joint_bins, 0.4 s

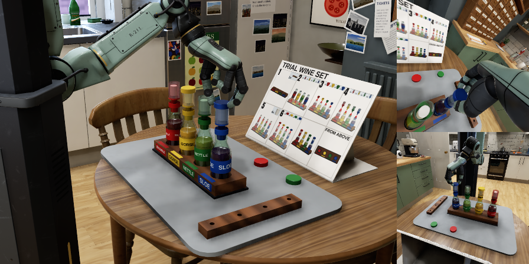R joints 43 -6 126 -28 -95 43, 315 -338 259, 0 0 -100, -9 -100 0, 33, tips 20 29 148, 32 81 150, 8 82 150, -13 52 67. Torso joints 793. Base. Camera -754 -533 576, 91 22 -35, 23 -97 0

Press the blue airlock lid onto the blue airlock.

128 126 122 128 135 132 41 128 128 128 128 128 128 128 128 128 128 128 128 128 128 128 128
